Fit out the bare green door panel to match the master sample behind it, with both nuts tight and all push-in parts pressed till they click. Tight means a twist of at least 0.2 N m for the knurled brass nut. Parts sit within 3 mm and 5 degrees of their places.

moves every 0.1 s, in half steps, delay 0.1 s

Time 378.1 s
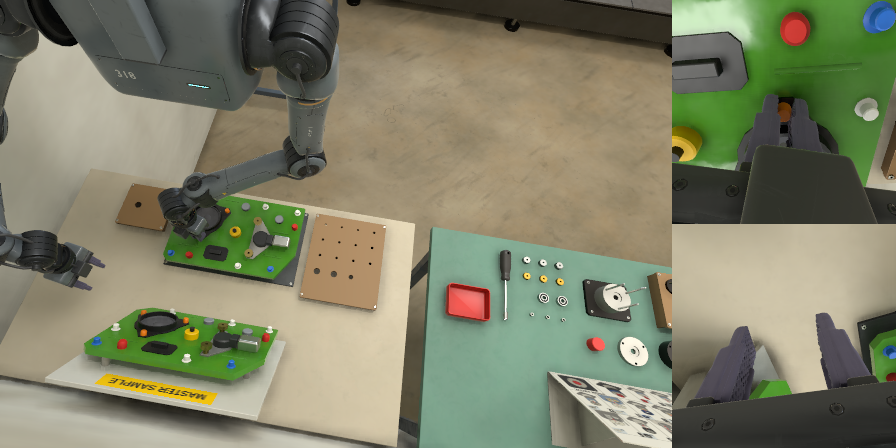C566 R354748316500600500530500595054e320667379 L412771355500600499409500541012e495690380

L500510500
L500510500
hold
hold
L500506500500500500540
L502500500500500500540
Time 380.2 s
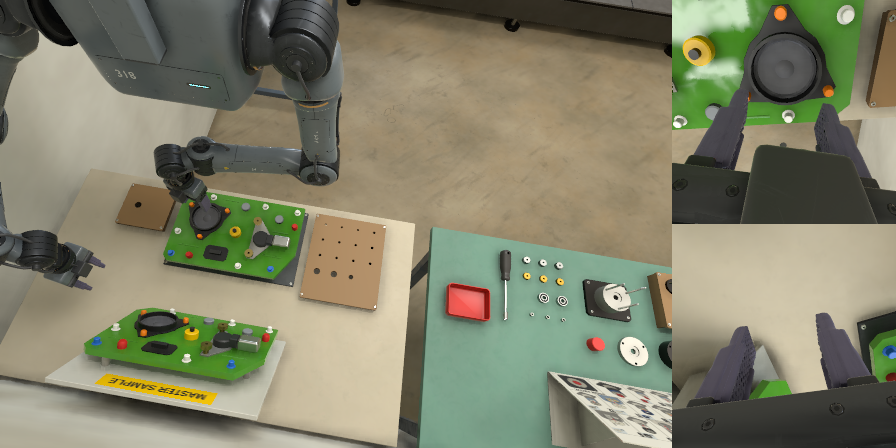C566 R354748316500600500530500595054e320667379 L415744373500600499409500541060e505690373

hold
hold
hold
hold
hold
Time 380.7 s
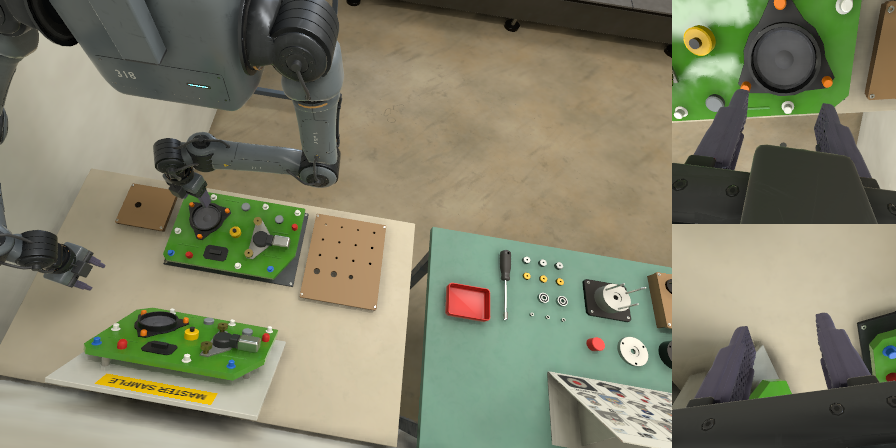C566 R354748316500600500530500595054e320667379 L415743374500600500409500541060e505690373

hold
hold
hold
hold
hold
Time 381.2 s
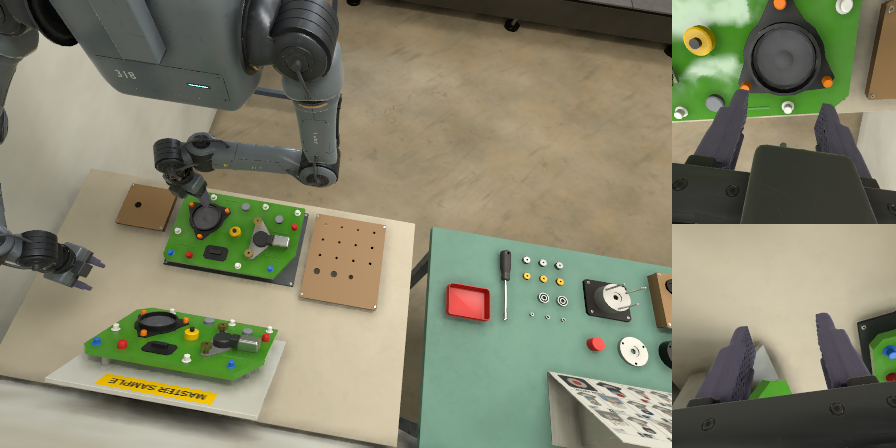C566 R354748316500600500530500595054e320667379 L415743374500600500409500541060e505690373

done
